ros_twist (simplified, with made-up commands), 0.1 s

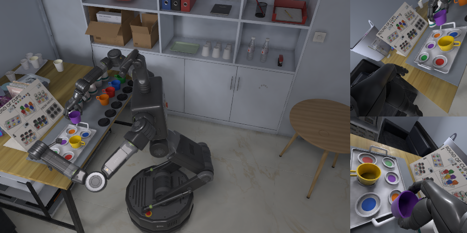R 525 -188 878, -1 0 -100, 89 46 -1, 64, tips 15 7 124, 24 86 125, 7 87 125, -10 43 56, -22 42 51. L 569 248 935, 0 0 -100, -65 76 0, 96, tips 15 12 123, 21 -106 124, 4 -106 125, -13 -107 122, -28 -104 102. Base. Camera -85 1235 2094, -3 -75 -66, -100 5 -1

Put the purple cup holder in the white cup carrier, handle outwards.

right_twist: {linear: {x: 0.119, y: 0.195, z: -0.026}, angular: {x: 0.02, y: -0.01, z: -0.18}}
right_gripper: {position: 0.050}
right_thumb: {thumb_x: 0.000, thumb_y: -0.010, thumb_z: 0.001}
right_index: {index_x: 0.000, index_y: 0.000, index_z: 0.000}
right_middle: {middle_x: 0.000, middle_y: 0.000, middle_z: 0.000}
right_ring: {ring_x: 0.000, ring_y: 0.000, ring_z: 0.000}
right_little: {little_x: 0.000, little_y: 0.000, little_z: 0.000}
left_twist: {linear: {x: 0.000, y: 0.000, z: 0.000}, angular: {x: 0.00, y: 0.00, z: 0.00}}
left_gripper: {position: 0.096}
left_thumb: {thumb_x: 0.000, thumb_y: 0.000, thumb_z: 0.000}
left_index: {index_x: 0.000, index_y: 0.000, index_z: 0.000}
left_middle: {middle_x: 0.000, middle_y: 0.000, middle_z: 0.000}
left_ring: {ring_x: 0.000, ring_y: 0.000, ring_z: 0.000}
left_little: {little_x: 0.000, little_y: 0.000, little_z: 0.000}
cmd_vel: {linear: {x: 0.000, y: 0.000}, angular: {z: 0.00}}
